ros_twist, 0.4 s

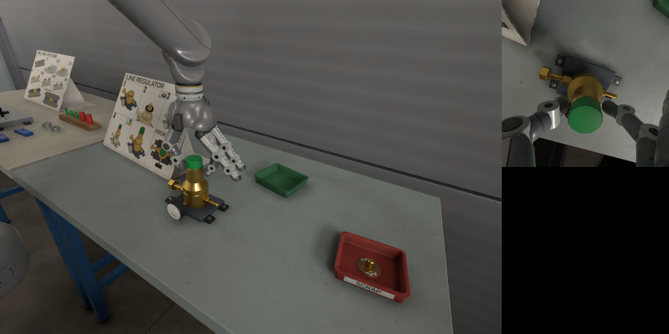R 462 -245 126, 0 0 -100, -5 -100 0, 48, tips 0 -37 176, 30 116 164, 0 35 178, -30 123 159. Base. Camera -55 -491 441, 86 16 -49, 21 -98 5

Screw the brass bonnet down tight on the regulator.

twist: {linear: {x: -0.001, y: 0.000, z: -0.001}, angular: {x: 0.01, y: 0.00, z: 1.92}}
gripper: {position: 0.049}
thumb: {thumb_x: 0.000, thumb_y: 0.000, thumb_z: 0.000}
index: {index_x: 0.000, index_y: 0.011, index_z: -0.008}
middle: {middle_x: 0.000, middle_y: 0.000, middle_z: 0.000}
ring: {ring_x: 0.000, ring_y: 0.000, ring_z: 0.000}
cmd_vel: {linear: {x: 0.000, y: 0.000}, angular: {z: 0.000}}
